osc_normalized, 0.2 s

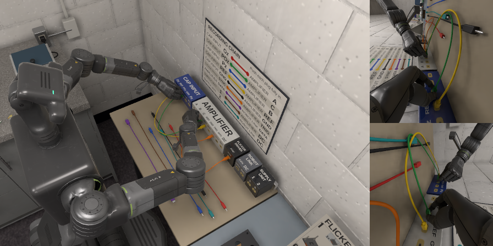R 573 147 47, 75 8 -65, -5 100 6, 0, tips 14 38 124, 17 56 126, 6 45 62, -10 43 56, -22 42 51. L 574 335 47, 72 -9 -69, 1 99 -12, 0, tips 14 -36 124, 17 -55 126, 6 -45 63, -10 -43 56, -22 -42 51. Base. Camera 80 -592 1209, 30 52 -80, 87 -49 0

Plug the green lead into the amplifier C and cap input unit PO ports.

[0.007, -0.001, 0.001, 0.000, 0.000, 0.000, 1.00, 0.000, 0.000, 0.000, 0.000, 0.000, 0.000, 0.000, 0.000, 0.000, 0.000, 0.000, 0.000, 0.000, 0.000, 0.000, 0.000, 0.000, 0.000, 0.000, 0.000, 0.000, 0.99, 0.000, 0.000, 0.000, 0.000, 0.000, 0.000, 0.000, 0.000, 0.000, 0.000, 0.000, 0.000, 0.000, 0.000, 0.000, 0.000, 0.000, 0.000]
